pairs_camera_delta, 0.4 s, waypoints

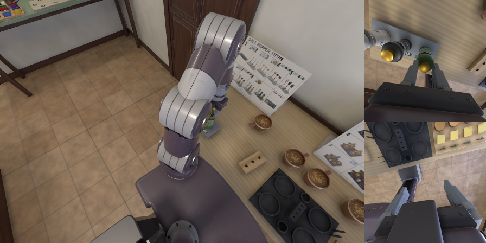R 436 405 364, 1 51 86, 57 70 -42, 94. L 151 -51 783, 1 49 87, 72 60 -34, 36. Base. Head 55 60. Camera 1692, 0 -50 -87

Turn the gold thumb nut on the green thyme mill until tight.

R: rotation rx=+0.0 ry=-0.1 rz=+0.0 | L: position x=-1 y=-1 z=-1 grip=-24 | base forward=+0 left=+0 turn_left=+0.0 | head pan=-0.1 tilt=+0.0
